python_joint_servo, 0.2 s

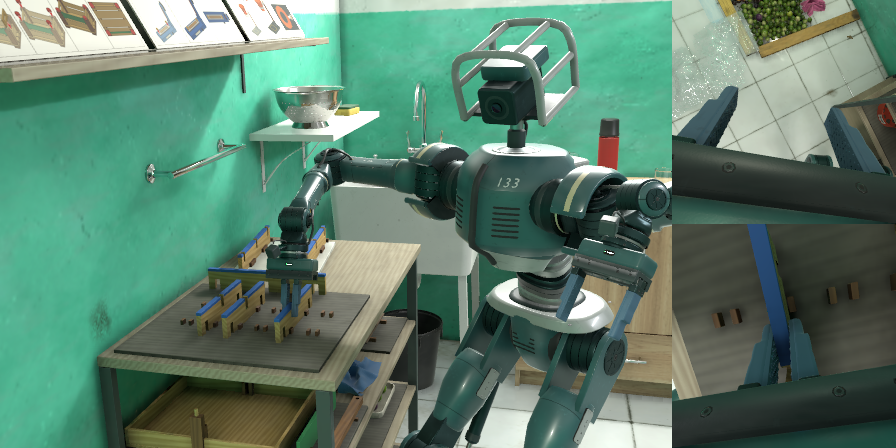R joints 98 78 -111 118 -95 57 3, 422 -310 50, 26 22 -94, 61 -79 -1, 11. L joints 66 117 -52 135 -83 63 24, 339 415 228, 55 -1 -83, -2 -100 1, 84. Torso joints 315. Base. Camera 1273 1058 681, -57 -78 -26, -80 59 -3
right.servo_j([1.708, 1.363, -1.945, 2.062, -1.665, 1.001, 0.047])
right.gripper.move(0.011)
left.servo_j([1.151, 2.039, -0.901, 2.348, -1.454, 1.095, 0.416])
left.gripper.move(0.084)
torso.move(0.315)
base.move(0.000, 0.000, 0.000)

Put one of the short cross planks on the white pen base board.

right.servo_j([1.740, 1.374, -1.914, 2.075, -1.630, 1.054, 0.041])
right.gripper.move(0.000)
left.servo_j([1.151, 2.040, -0.902, 2.348, -1.454, 1.094, 0.415])
